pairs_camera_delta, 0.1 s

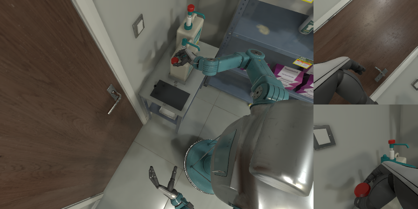R 103 -246 922, -73 17 66, 8 -94 33, 22, tips 15 21 124, 15 71 125, 6 44 63. L 34 315 810, -1 -96 28, 100 0 7, 96, tips 15 12 123, 21 -106 124, 4 -106 125. Base. Camera 1131, -6 -35 -93

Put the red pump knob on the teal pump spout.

R: position x=-2 y=-42 z=-33 rotation rx=+0.1 ry=+0.5 rz=+1.4 grip=-15 thumb thumb_x=+2 thumb_y=+20 thumb_z=-4 index index_x=+2 index_y=-20 index_z=-5 middle middle_x=+0 middle_y=+0 middle_z=+0 | L: position x=+0 y=+0 z=+0
